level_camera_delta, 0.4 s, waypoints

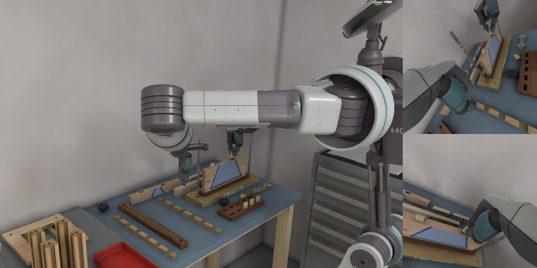R 166 710 1788, -8 99 9, -53 -12 84, 0, tips 21 47 152, 25 68 155, 8 56 79. L -49 737 1544, -1 100 1, 1 1 -100, 31, tips 22 -32 153, 30 -83 154, 6 -84 154. Base. Camera 894, 1 33 94, 100 -3 0

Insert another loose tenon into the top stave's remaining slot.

R500503501500500499500t508538481i508463480m500500500 L500500500500500500501t500500500i500501500m500500500
